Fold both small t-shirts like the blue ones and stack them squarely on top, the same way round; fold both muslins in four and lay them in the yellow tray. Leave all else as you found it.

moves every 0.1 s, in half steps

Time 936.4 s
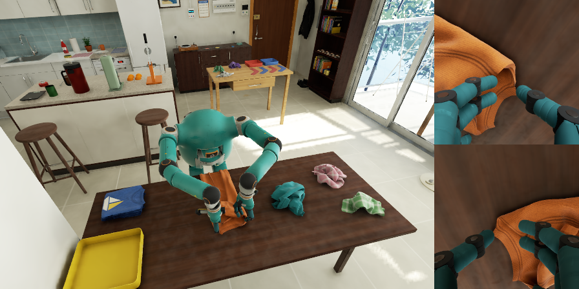C536 R491724408506599511496489599030t500476645i512523646m488523646e434674452 L521723417493600499565503424022t500520645i512481646m488481646e564666481

Lt500497500i500502500m500502500
Lt500501500i500499500m500499500
Lt500501500i500500501m500500501
R500502500 L500502500t500501500i500499500
R500514500 L500514500
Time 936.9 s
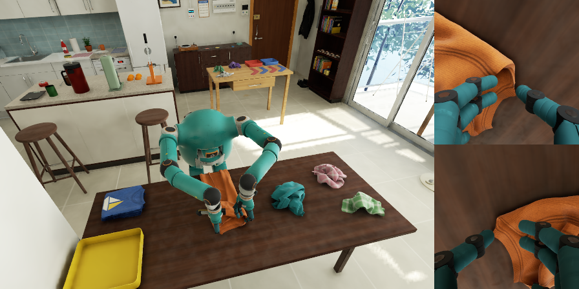C536 R492725408506599512496489599030t500476645i512523646m488523646e434675452 L521724416493600498566503425022t500520645i512481647m488481647e564666481

R500528500 L497526501
R500536500 L497534501
R500536500 L497532501
R500522500 L497520501
hold
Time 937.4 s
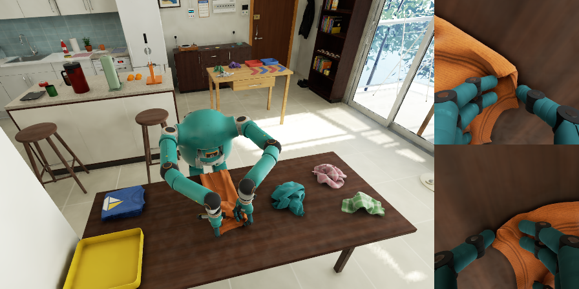C536 R491731407506599511496489599029t500477645i512523646m488523646e434678452 L520731417493600498566503425022t500520645i512481646m488481647e564670481

hold
Rt500499501i500501501 Li500500501
Rt500502501i500497501m500496500 Lt500497501i500503501m500505500
R501506503t500503500i500496500e500496500 Lt500496500i500504500m500506499
R500506504t500504500i500495500m500496500 Lt500496500i500506499m500506499
R499508506t500505500i500494500m500495500 Lt500495500i500506500m500506500
R499506506i500495500 Lt500495500i500505500
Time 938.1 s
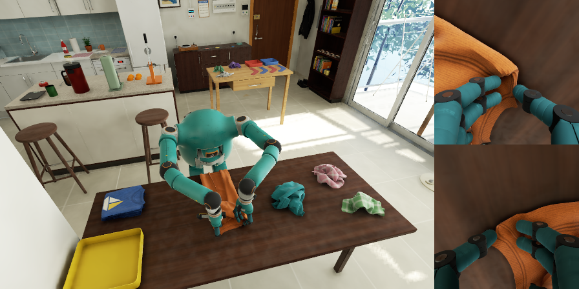C536 R492731408506599511496489599022t500480645i512519647m488519646e433678452 L520731417493600498566503425012t500516645i512486646m488487646e564670481

R499506506t500504500i500495500m500496500 Lt500495500i500504500m500505500
R500506504t500504500i500495500m500495500 Lt500495500i500505500m500506500
R500506504t500504500i500495500 Lt500495500i500505500m500506500
R500506504t500504500i500495500m500496500 Lt500495500i500505500m500505500
R500506504t500504500i500495500m500495500 Lt500495500i500505500m500506500
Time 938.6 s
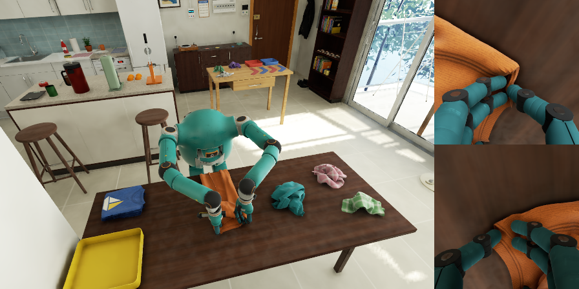C536 R492731409506599512496489599011t500485645i512513647m488513646e432678451 L520731417493600498566503425000t500508646i512492647m488495647e564670481

R500506504t500504500i500495500 Lt500495500i500505500m500505500
Rt500505500i500495500m500495500 Lt500494500i500506500
Rt500505500i500495500m500495500 Lt500498499i500502499
Rt500506500i500499500m500495500 Lt500493497i500506498m500508497
R498508499t500506500m500495500 Lt500488494i500509496m500511495
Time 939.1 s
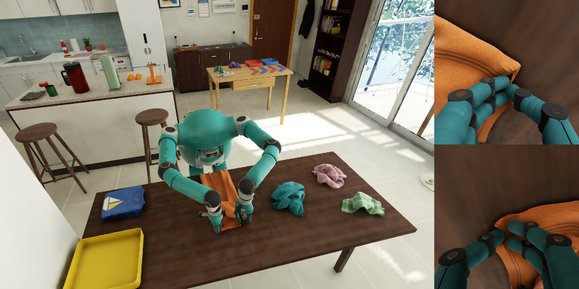C536 R492731410506599512496489599002t500489646i512510647m488507647e431678451 L520731417493600498566503425000t500507647i512495647m488496648e564670481

Rt500507500m500494500 Lt500486493i500511495m500512494
Rt500507499m500494500
Rt500505498i500496499m500497499
Rt500509496i500492498m500493497
Rt500513493i500489496m500490495
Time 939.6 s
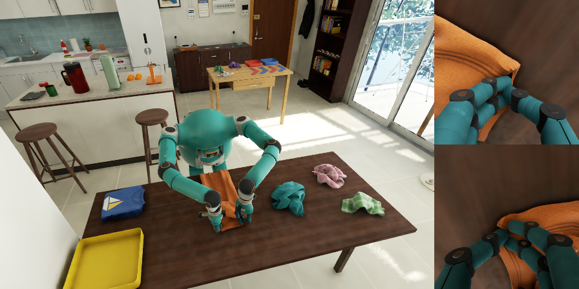C536 R492731410507599511496489599000t500494646i512510647m488503647e431678451 L520731417493600498566503425000t500502644i512498646m488500646e564670481

Ri500489496
hold
hold
L501490498
L500480500t500496497i500504497m500503497
L500476500t500509500i500491500m500490500
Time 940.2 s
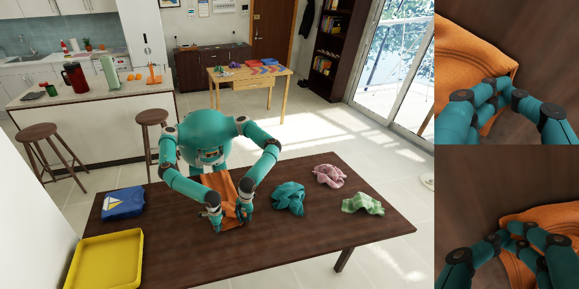C536 R492731410506599512496489599000t500496645i512509647m488500646e431678451 L520728417493600498566503425000t500502644i512497646m488500646e564669481

L500478500502500501500t500521501i500480500m500477501
L501486498504500502500i500483500m500481500
L500496500505502503500t500518502i500483501m500482501
L500502500505504503500
L500502500505504503500t500504500m500494500
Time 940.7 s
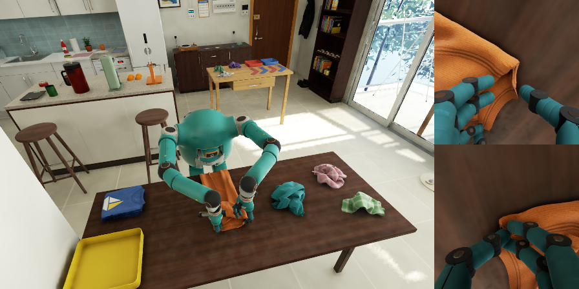C536 R492731410506599512496489599000t500496645i512509647m488500646e431678451 L520726417491600502565507424032t500525646i512476647m488477647e563668481

L500500500507504504500i500498500
L500500500507504504500
hold
hold
hold
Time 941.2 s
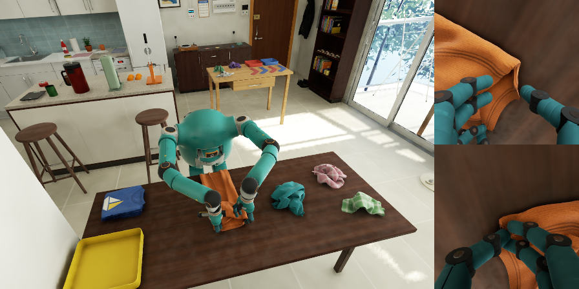C536 R492731410506599512496489599000t500496645i512509647m488500646e431678451 L520726417489599506563511423033t500526645i512475647m488475646e561669480

L500514500
L499526502
L496532503
L496528503
L497518501
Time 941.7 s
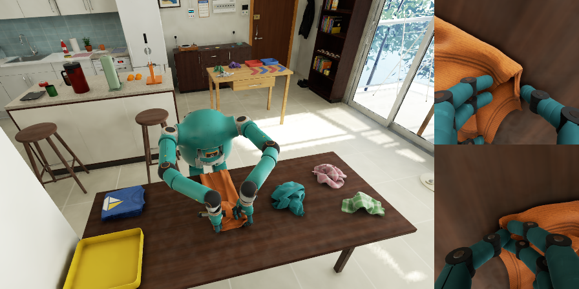C536 R492731410506599512496489599000t500496645i512509647m488500646e431678451 L519732418490599506563511423033t500525645i512475647m488475646e562671480

hold
Lt500501500
hold
Lt500497500i500504500m500504500
L499502502t500496500i500505500
L498502504i500505500m500505500
L498502504t500496500i500505500m500505500
L496502503t500496500i500505500m500505500
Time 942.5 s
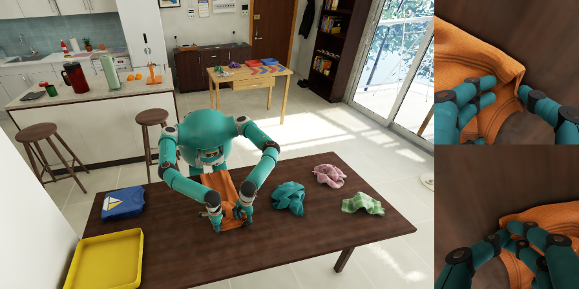C536 R492731410506599512496489599000t500496645i512509647m488500646e431678451 L519732418490599506563511423025t500521645i512480647m488480646e563672480

Lt500496500i500505500m500505500
L496502503t500496500i500505500m500505500
Lt500496500i500505500m500505500
L499502502t500496500i500505500m500505500
L498502504t500496500i500505500m500505500
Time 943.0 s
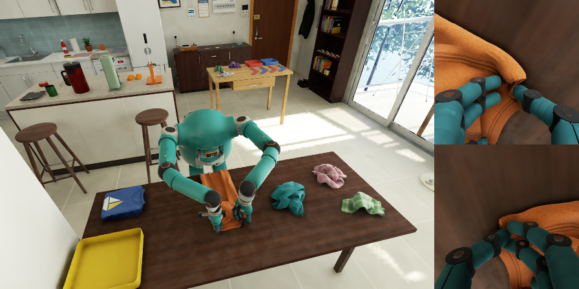C536 R492731410506599512496489599000t500496645i512509647m488500646e431678451 L518732419489599506563511423013t500516645i512486647m488486647e563671480

L496502503t500496500i500506500m500505500
L496502503t500496500i500506500m500505500
Lt500495500i500506500m500505500
Lt500495500i500506500m500506500
L500504500t500495500i500507499m500506500
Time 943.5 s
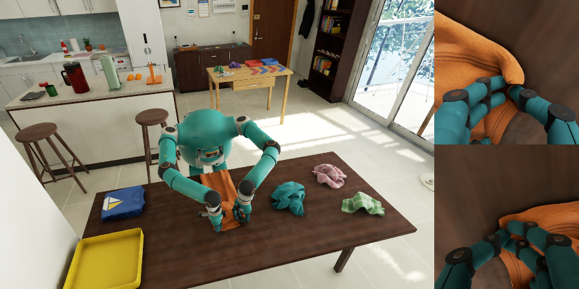C536 R492731410506599512496489599000t500496645i512509647m488500646e431678451 L517732420489599506563511423003t500511646i512491648m488492647e563671480

Lt500494500i500508499m500506500
Lt500494499i500503499m500507499
Lt500493499
Lt500494498i500506498m500505498
Lt500490495i500510496m500508496
Lt500486493i500513495m500512494
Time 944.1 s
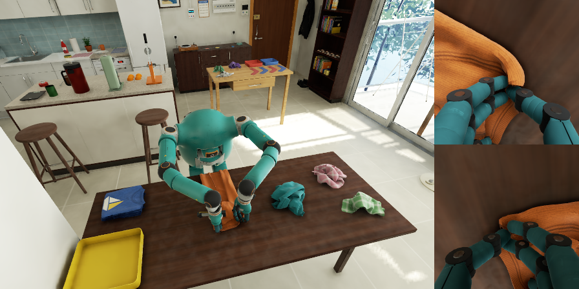C536 R492731410506599512496489599000t500496645i512509647m488500646e431678451 L517732420489599506563511423000t500508647i512495647m488495648e563671480

Li500512495
hold
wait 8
R498494504496500500500 L502492501496500498500
R499482506492500498500 L501480503493502496500
R498474508489498499500 L500472504490504497500
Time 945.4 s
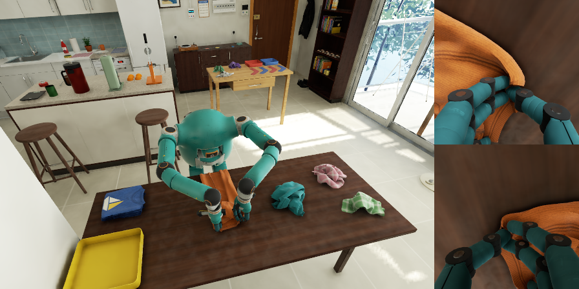C536 R491729411507599509496492600000t500496645i512509647m488500646e428677451 L517730420491599503563509423000t500508646i512496647m488495648e564670481

R499470511489498499500 L499470506492504498500
R499470511489498499500 L500468504492502498500
R500472509489500499500 L498472504493502496500
R500482504494500499500 L498484504495502497500
L500494500
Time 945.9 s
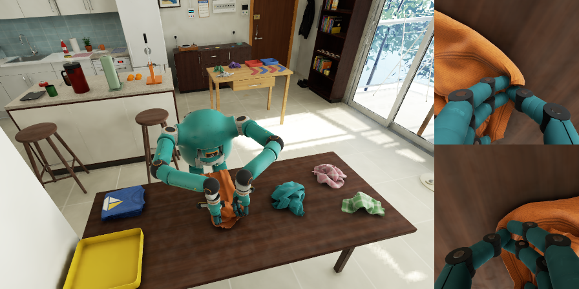C536 R491722413508600499495501600000t500496645i512509647m488500646e423673451 L517723422493600496561501421000t500508646i512496647m488495648e567665483

L501500498
hold
hold
hold
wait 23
R498478517489498499500 L496478516490504497500
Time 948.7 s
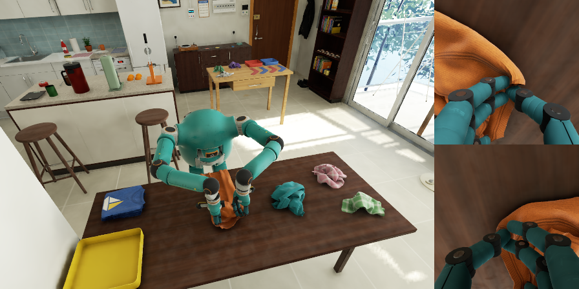C536 R491722413508600500495501600000t500496645i512509647m488500646e423673451 L517723421493600496561501421000t500508646i512496647m488495648e567665483

R494454536481496497500 L494454531481508494500
R492442544477496496500e450464504 L492442539477508492500
R492446544477496496500e455462507 L491446541479508493500e528458527
R492454548479496497500 L491456545481508494500
R492456552480496496500 L489460549481506494500
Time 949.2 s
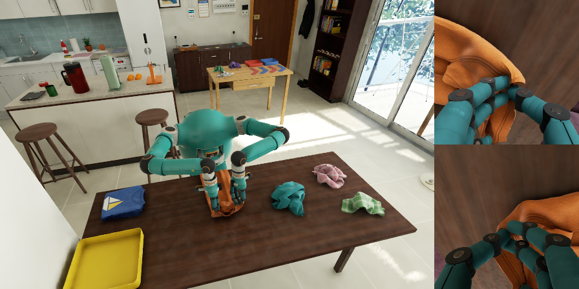C536 R489709423512597480492521597000t500496645i512509647m488500646e411665452 L515709431498597477555482418000t500508646i512496647m488496648e576655490

R489466558481496497500 L489470553482504492500
R489464553483496498500 L489468549483504493500
R493478533489496499500 L494480531490502497500
hold
L501500498500500500500
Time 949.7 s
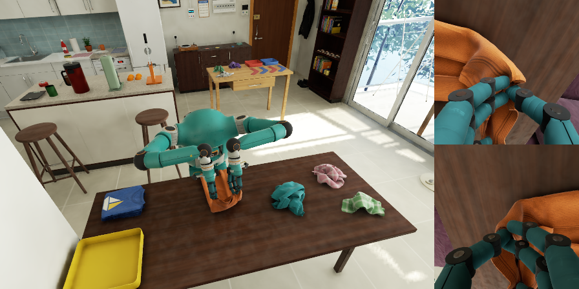C536 R487702434514594468489534593000t500496645i512509647m488500646e405661453 L513703440502594465552470420000t500508646i512496647m488496648e579650494

hold
hold
hold
R500500500 B494500500
B482500500
